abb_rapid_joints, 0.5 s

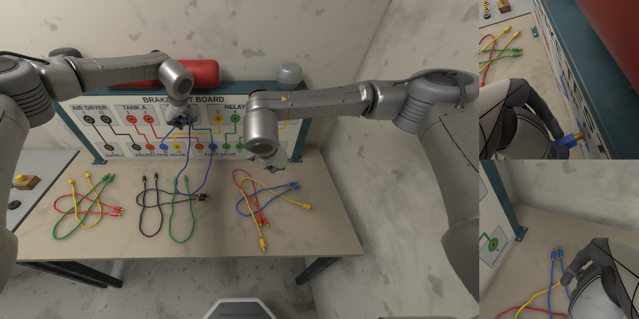R joints 83 43 -79 112 -113 97 9, 553 -80 243, 44 35 -83, 0 -92 -40, 36, tips 13 14 126, 16 86 127, 7 47 80, -11 44 71. L joints 87 48 -87 71 -99 77 -34, 753 195 253, 34 -39 -85, 5 -90 43, 2, tips 17 -36 123, 19 -60 123, 7 -49 67, -11 -47 60. Torso joints 825. Base. Head -1 47. Camera 136 0 703, 68 -1 -73, -1 -100 0
T_ROB_R: MoveAbsJ [83.4,42.8,-79.4,112.2,-113.4,96.9,9.5], vmax, fine, tool0;
T_ROB_R: g_MoveTo 36.1;
T_ROB_R: Set_thumb [13.4,14.4,125.9];
T_ROB_R: Set_index [16.0,86.5,127.3];
T_ROB_R: Set_middle [7.0,47.0,80.0];
T_ROB_R: Set_ring [-10.7,43.9,71.2];
T_ROB_L: MoveAbsJ [87.3,48.1,-87.4,71.0,-99.3,77.2,-33.9], vmax, fine, tool0;
T_ROB_L: g_MoveTo 1.9;
T_ROB_L: Set_thumb [17.3,-36.4,122.7];
T_ROB_L: Set_index [19.2,-59.8,123.1];
T_ROB_L: Set_middle [7.3,-49.3,67.2];
T_ROB_L: Set_ring [-10.8,-47.2,59.6];
Set_torso [825.4];
Set_base [0.0,0.0,0.0];
Set_head [-0.6,47.1];

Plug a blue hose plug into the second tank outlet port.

T_ROB_R: MoveAbsJ [83.4,42.7,-79.4,111.9,-113.4,96.8,9.2], vmax, fine, tool0;
T_ROB_R: g_MoveTo 36.0;
T_ROB_R: Set_thumb [13.4,14.5,125.9];
T_ROB_R: Set_index [16.0,87.2,127.1];
T_ROB_R: Set_middle [7.0,47.0,79.9];
T_ROB_L: MoveAbsJ [87.5,47.8,-88.1,72.1,-104.2,74.4,-27.5], vmax, fine, tool0;
T_ROB_L: g_MoveTo 0.0;
T_ROB_L: Set_thumb [23.3,-71.0,104.2];
T_ROB_L: Set_index [27.2,-29.3,98.6];
T_ROB_L: Set_middle [7.3,-48.8,67.6];
T_ROB_L: Set_ring [-10.8,-46.8,60.0];
Set_base [0.0,-0.2,0.0];
